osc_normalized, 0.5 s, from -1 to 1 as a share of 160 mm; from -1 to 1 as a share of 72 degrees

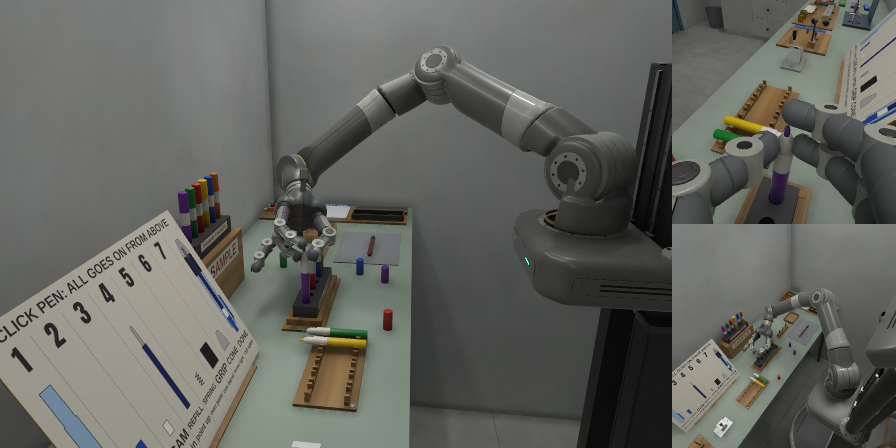R 573 28 147, -25 90 -36, 96 28 4, 8, tips 0 -15 175, 30 7 175, 0 16 178, -30 95 176. Base. Camera 365 950 522, 15 -94 -32, -99 -15 -1

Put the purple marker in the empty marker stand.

[-0.001, -0.001, -0.049, -0.013, -0.008, 0.001, 1.00, 0.000, 0.000, 0.000, 0.000, 0.000, 0.000, 0.000, 0.000, 0.000, 0.000, 0.000, 0.000, 0.000, 0.000, 0.000]
